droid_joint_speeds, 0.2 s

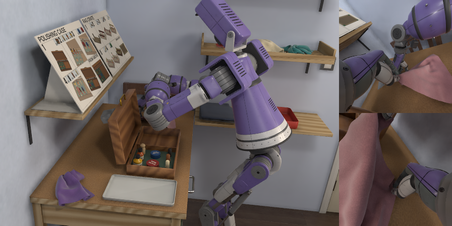R joints 71 12 -36 55 59 -66 -48, 607 -54 18, -1 -1 -100, 44 90 -2, 0, tips 15 40 123, 17 55 124, 7 45 63, -10 43 56. L joints 72 33 -58 114 34 -67 34, 518 3 156, 17 -11 -98, -81 55 -21, 0, tips 15 -41 123, 19 -54 124, 6 -45 63, -10 -43 56. Torso joints 454. Base. Camera -390 1459 826, 44 -81 -39, -87 -50 5

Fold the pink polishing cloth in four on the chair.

[0.03, 0.03, 0.01, 0.08, 0.00, -0.08, 0.06, 1.00, 0.000, 0.000, 0.000, -0.003, -0.006, -0.002, 0.000, 0.000, 0.000, 0.000, 0.000, 0.000, -0.01, -0.01, -0.01, -0.04, -0.01, 0.03, -0.01, 1.00, 0.000, 0.000, 0.000, 0.000, 0.000, 0.000, 0.000, 0.000, 0.000, 0.000, 0.000, 0.000, 0.000, 0.000, 0.000, 0.00]
